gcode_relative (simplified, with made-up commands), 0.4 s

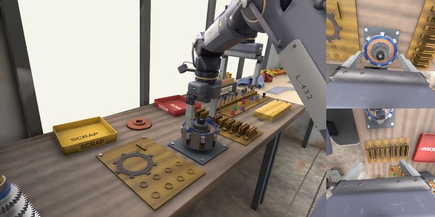R 507 -213 216, 0 0 -100, 100 0 0, 110. L 516 -29 109, 0 0 -100, 1 -100 0, 110. Base. Camera 167 490 377, 66 -65 -37, -69 -72 4

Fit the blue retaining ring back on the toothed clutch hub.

T1 G91 G1 X-0.3 Y-0.1 Z0.2
T2 G91 G1 X0.3 Y0.1 Z-9.2
